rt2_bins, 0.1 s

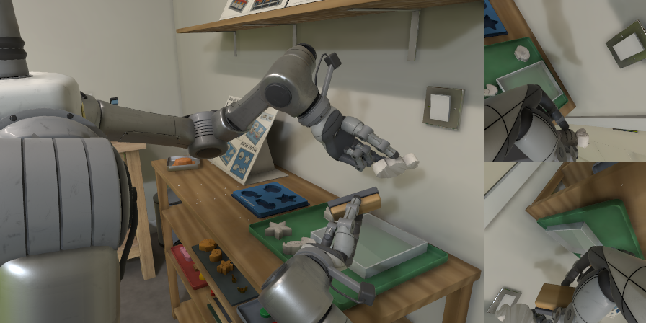R 538 -175 189, 76 26 60, 50 34 -79, 19, tips 15 27 133, 19 77 136, 7 49 68, -11 46 61. L 611 -181 274, 32 -87 -36, -56 -49 67, 16, tips 15 -28 134, 16 -71 135, 7 -48 68, -11 -47 60. Base. Camera 55 -554 480, 51 80 -31, 83 -55 -4

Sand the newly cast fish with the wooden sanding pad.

0 128 128 128 128 128 128 244 128 128 128 128 128 128 128 128 128 128 128 128 127 129 127 128 128 128 253 128 128 128 128 128 128 128 128 128 128 128 128 128 128 128
